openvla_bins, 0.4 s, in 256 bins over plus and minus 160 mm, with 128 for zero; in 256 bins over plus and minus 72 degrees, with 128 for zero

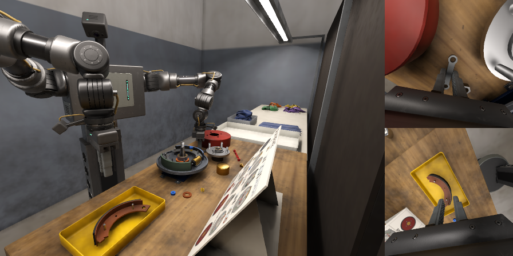R -239 115 503, -2 96 27, -67 -22 71, 22. L 42 127 1058, -2 96 27, -2 27 -96, 17. Base. Camera 425, 2 -96 -27

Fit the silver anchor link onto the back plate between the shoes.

128 128 128 128 128 128 51 128 124 127 128 128 128 0 128 128 128
